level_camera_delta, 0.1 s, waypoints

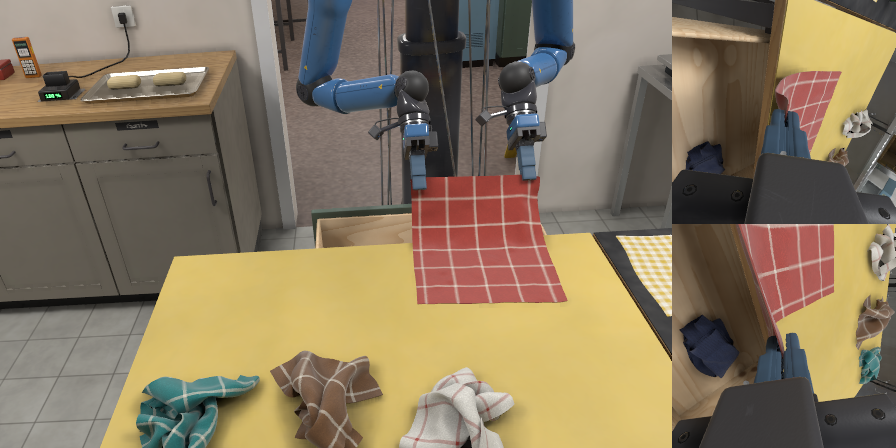R 132 642 1133, 0 72 -70, -1 -70 -72, 6. L 369 644 1151, 0 72 -69, -1 -69 -72, 2. Base. Camera 1547, -4 54 84, 100 7 0

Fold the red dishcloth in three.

R500492494499500500501 L499485498500500500498 B500499500
